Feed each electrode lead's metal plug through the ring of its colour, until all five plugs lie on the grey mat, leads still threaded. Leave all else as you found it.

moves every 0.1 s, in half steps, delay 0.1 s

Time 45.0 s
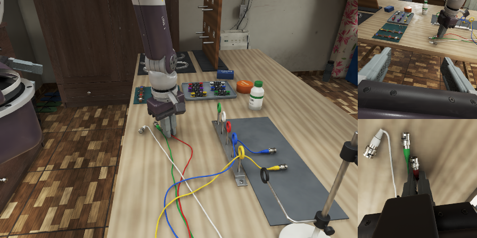C530 R489603408506599512581488558008e474482377 L398563419592532524522511403094e332481427

R503444497527534495500
R506442492527544498500
R511452488525550504500
R517470483519556510500
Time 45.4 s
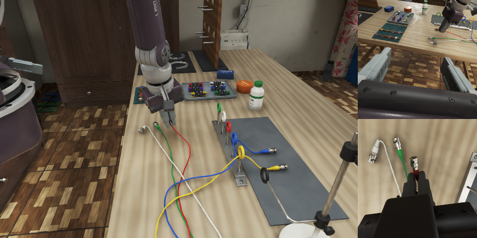C530 R489593407514595527591477535008e472473372 L398563419592532524522511403094e332481427

R523486480512558514500
R524494476509558516500
R524494476509558516500
R524494476509558516500
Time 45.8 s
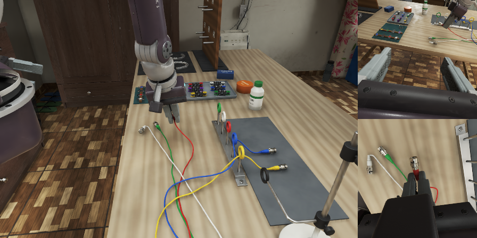C530 R493589404517594530598485492008e474469368 L398563419592532524522511403094e332481427

R524494476506558516500
R524496476508558515500
R524496476508558515500
R523496475509558516500
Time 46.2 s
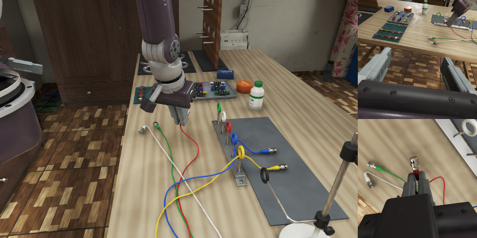C530 R498588399519594528587497451008e477468365 L398563419592532524522511403094e332481427

R521494476509558516500
R521494476509560513500
R524494476509558513500
R527496476508558515500
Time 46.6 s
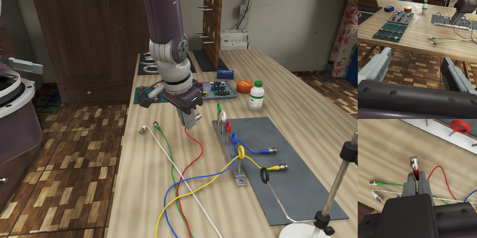C530 R503587395520594526558510419008e480467363 L398563419592532524522511403094e332481427

R528496478505558514500
R538502483495550518500
R545506487484536522500
R542506493483520520500
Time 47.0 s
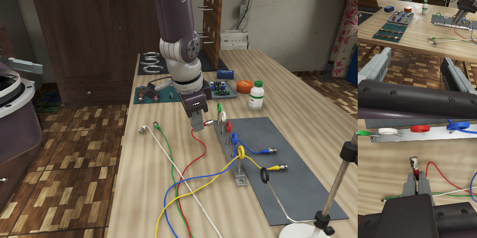C530 R510587390518596520520517403008e484467360 L398563419592532524522511403094e332481427

R530504495485508513500
R514502498
hold
R500498497500500500500
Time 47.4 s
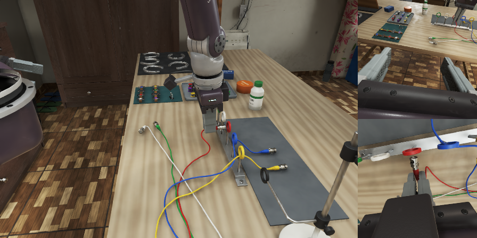C530 R516589390509599509509508401008e489470361 L398563419592532524522511403094e332481427

hold
hold
R502498499495498504500
R503496500492498507500
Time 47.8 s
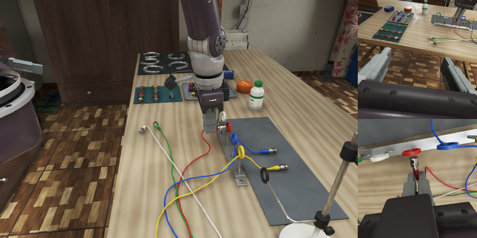C530 R516589390509599509509508401008e489471361 L398563419592532524522511403094e332481427

R508498501497496503500
R513500499505496496500
R521504500514496485500
R526506499521498476500
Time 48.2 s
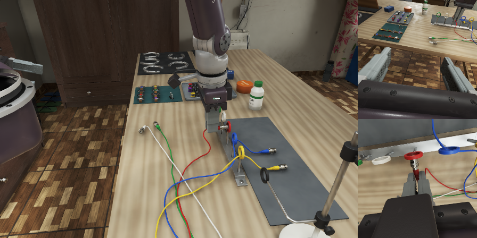C530 R518589390507599507512506401008e490472361 L398563419592532524522511403094e332481427

R526506499523498475500
R518504500518498481500
R511502501503500497500
R503498497488502513500
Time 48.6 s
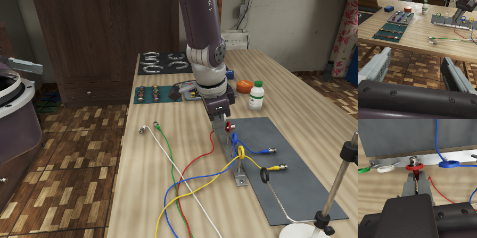C530 R523590391522595521515518403008e491472359 L398563419592532524522511403094e332481427

R500496497479502524500
R497494497477502525500
R497494497480502520500
R497496497488502513500
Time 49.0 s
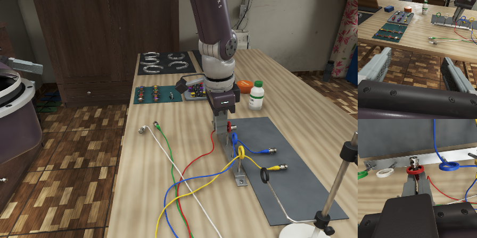C530 R523590391509599509512508401008e493474360 L398563419592532524522511403094e332481427

R499498498492500507500
R499498498
R499498498500500500500
R500498497
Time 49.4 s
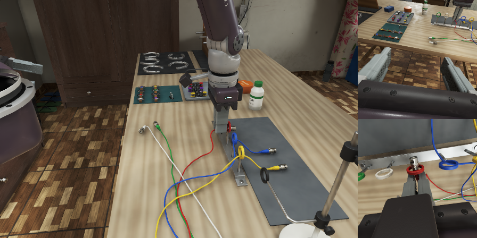C530 R523589391503600502511502401008e493475361 L398563419592532524522511403094e332481427

hold
R500498497500500500527
R499498498
hold
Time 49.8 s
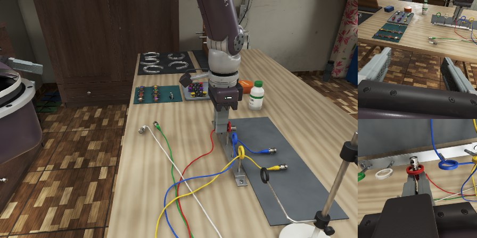C530 R523589390503600502511502401013e493475361 L398563419592532524522511403094e332481427

hold
R502498499502500499500
R506500498505500496500
R513500499508502493500
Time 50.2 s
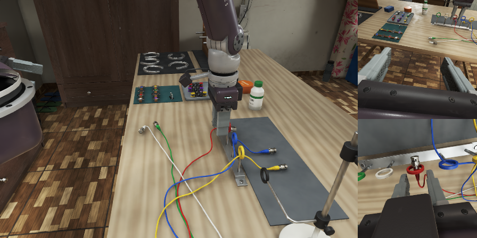C530 R523589391503600503511502401035e493475361 L398563419592532524522511403094e332481427

R524498500512504487500
R535498501518504481500
R540498500518504479500
R538498501518504479500
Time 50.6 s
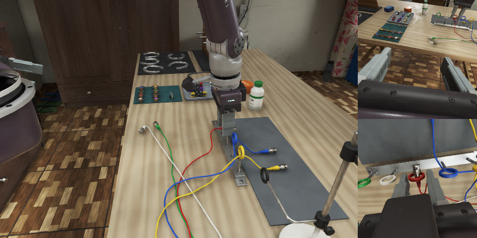C530 R528589391512599511510510401035e494474359 L398563419592532524522511403094e332481427

R528498502515502484500
R517500498511502488500
R511498498
hold
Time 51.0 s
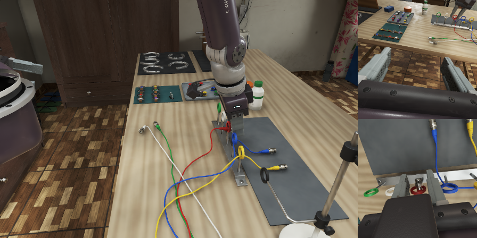C530 R534589391524595521509519402035e495475357 L398563419592532524522511403094e332481427

hold
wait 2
R499498498
R496498498
hold
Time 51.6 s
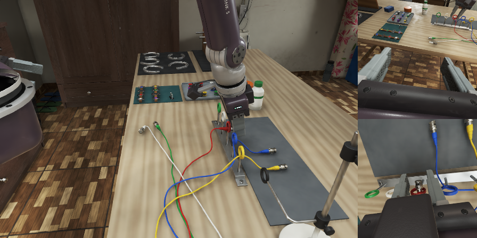C530 R535589391525594521509520402035e495475357 L398563419592532524522511403094e332481427

hold
hold
R500498497500500500465
hold
hold
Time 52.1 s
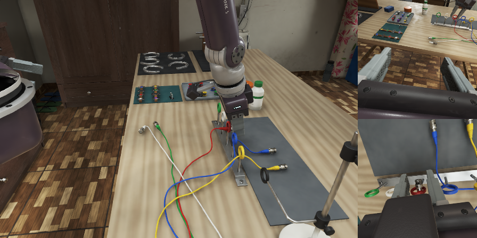C530 R534589391525594521509520402028e495474357 L398563419592532524522511403094e332481427

R499500498
hold
hold
R510498499500502500500
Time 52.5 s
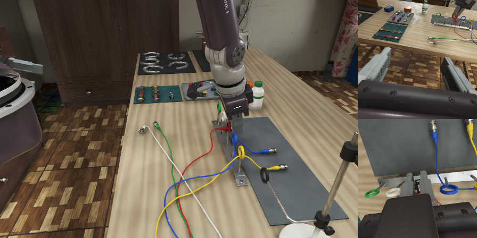C530 R534589392525594521509520402014e495474357 L398563419592532524522511403094e332481427

R526498499500504500500
R549500502502506499500
R566504503502506499500
R573516505502504496500
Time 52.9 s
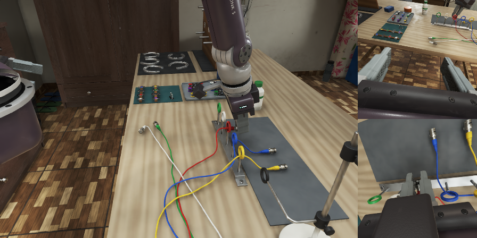C530 R540589392525594521507520402014e497477356 L398563419592532524522511403094e332481427

R573528505502500490500
R568540504504498486500
R558546502504496486500
R540538500
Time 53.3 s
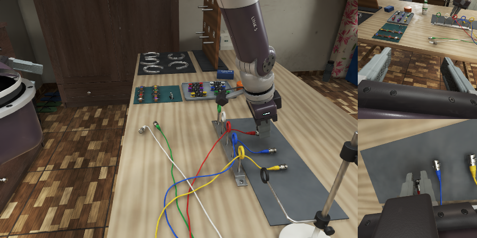C530 R555595394530593522507520402014e503488355 L398563419592532524522511403094e332481427

R524524500
R510510499502500496500
hold
hold
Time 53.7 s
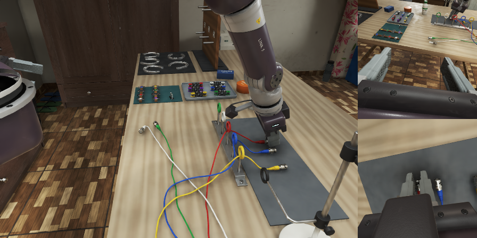C530 R561602394533592523509521403014e505496354 L398563419592532524522511403094e332481427

hold
hold
R499498498501500502510
R499498498501500502508
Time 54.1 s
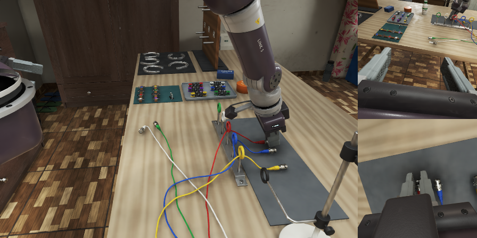C530 R561601394534591523509521403014e505496354 L398563419592532524522511403094e332481427

R500498497500500500500
hold
R500498500
hold
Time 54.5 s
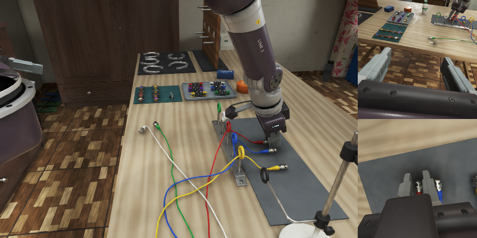C530 R561601394533591523509521403022e505496354 L398563419592532524522511403094e332481427

hold
hold
hold
R496486498497494500500
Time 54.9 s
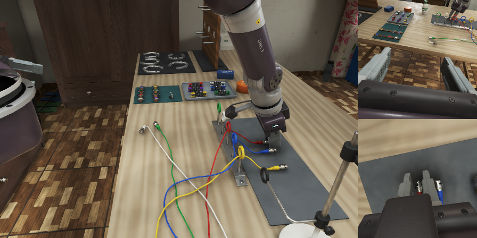C530 R561602394533591523509521403022e505496354 L398563419592532524522511403094e332481427

R493470498494488500500
R487444498490478498500
R482422497486466496500
R473414500483454496500
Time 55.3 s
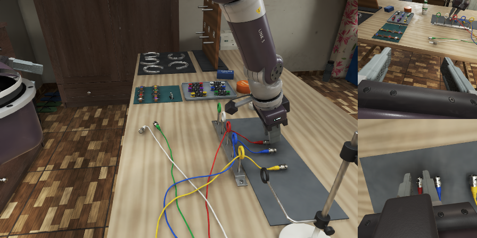C530 R560596394532592522518517403022e504490354 L398563419592532524522511403094e332481427

R464418502480446496500
R457440506480444496500
R455462510481442493500
R451484511482442492500
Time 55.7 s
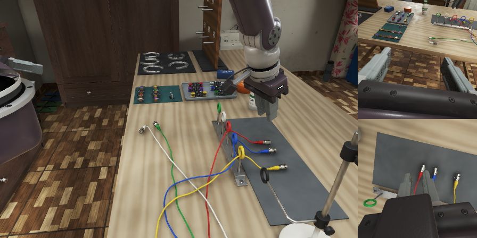C530 R553579394528593521552504415022e500475354 L398563419592532524522511403094e332481427

R448496514485440492500
R447504515486442493500
R447508515485442492500
R447508515486442491500
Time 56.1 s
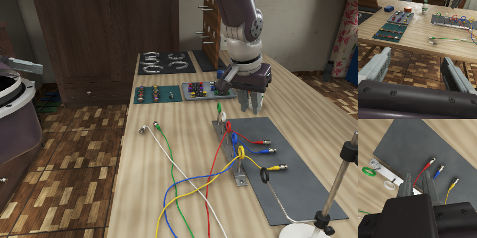C530 R542578398525594522583491444022e495470356 L398563419592532524522511403094e332481427

R448508514486442491500
R448508514488442492500
R448508514489442491500
R448508514489442491500
